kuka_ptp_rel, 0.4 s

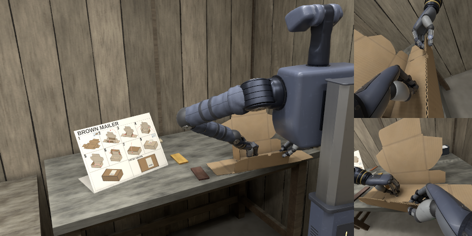R joints -19 32 -15 117 58 -35 24, 376 -103 859, -2 78 -62, 100 3 0, 4, tips 15 39 123, 21 58 125, 4 58 124, -12 59 121, -27 60 109. L joints 62 39 -107 101 31 -15 32, 442 26 816, 9 -20 -98, -42 88 -21, 0, tips 14 -48 122, 22 -51 126, 4 -50 124, -12 -51 122, -27 -53 110. Torso joints 768. Base. Camera -893 744 1522, 93 -22 -30, -24 -97 -4

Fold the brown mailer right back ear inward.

R: PTP_REL {A1 -4.55, A2 -10.16, A3 3.96, A4 1.94, A5 -15.18, A6 -0.36, A7 8.04}
R: GRIP(7.7)
R: SET_thumb({thumb_x -3.8, thumb_y -14.6, thumb_z 4.1})
R: SET_index({index_x 0.4, index_y 9.1, index_z 2.2})
R: SET_middle({middle_x -0.4, middle_y 7.1, middle_z 2.1})
R: SET_ring({ring_x 0.0, ring_y 1.5, ring_z 0.1})
R: SET_little({little_x 0.7, little_y 2.3, little_z -0.7})
L: PTP_REL {A1 0.09, A2 -0.08, A3 -0.09, A4 -0.12, A5 0.11, A6 0.07, A7 -0.01}
